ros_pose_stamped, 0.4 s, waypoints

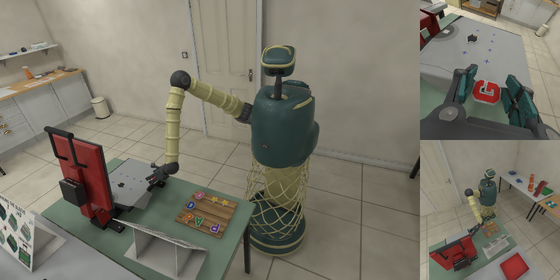R 711 -511 193, 13 -78 -61, -99 -16 0, 60. Base. Camera 1268 528 1149, -61 -57 -55, -62 78 -11
pose: {position: {x: 0.7114, y: -0.5115, z: 0.1934}, orientation: {x: 0.683, y: -0.580, z: 0.338, w: 0.286}}
gripper: {position: 0.0602}
base: {forward: 0.0000, left: 0.0000, turn_left: 0.000}

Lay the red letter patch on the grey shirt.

pose: {position: {x: 0.7395, y: -0.6030, z: 0.1857}, orientation: {x: 0.688, y: -0.574, z: 0.340, w: 0.283}}
gripper: {position: 0.0567}
base: {forward: 0.0001, left: 0.0000, turn_left: 0.000}
